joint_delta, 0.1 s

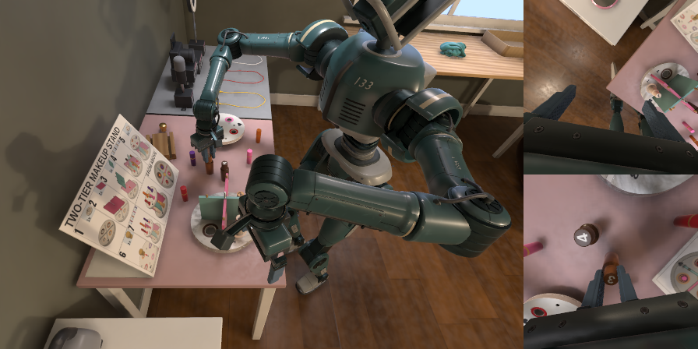R joints 78 48 -101 100 -102 73 -55, 447 -226 87, -1 -1 -100, 94 33 -1, 22. L joints 107 49 -98 85 -79 96 -144, 514 289 324, 0 0 -100, 0 -100 0, 110. Torso joints 443. Base. Camera 664 507 836, -35 -57 -74, -89 45 8

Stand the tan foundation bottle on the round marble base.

R517490511507514523511492 B500500500
